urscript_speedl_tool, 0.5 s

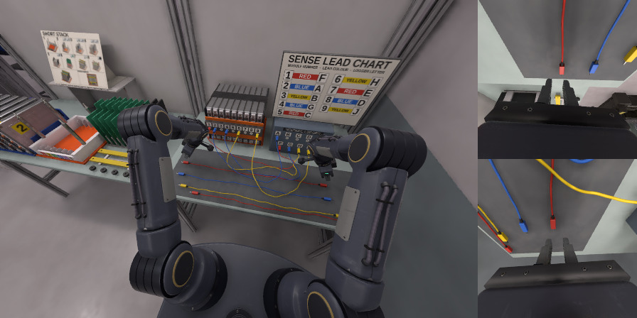R 423 639 428, 48 88 -6, 12 0 99, 22. L -277 643 572, -46 87 14, -29 1 -96, 22. Base. Camera 717, 0 77 64, 100 0 0

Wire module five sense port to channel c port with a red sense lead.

speedl(in_tool([0.009, -0.012, 0.028, 0.06, 0.00, 0.13]), a=5) # right
rq_move(205) # right
speedl(in_tool([-0.016, 0.014, 0.037, -0.07, 0.00, -0.12]), a=5) # left
rq_move(205) # left
set_base([0.000, 0.000, 0.000])
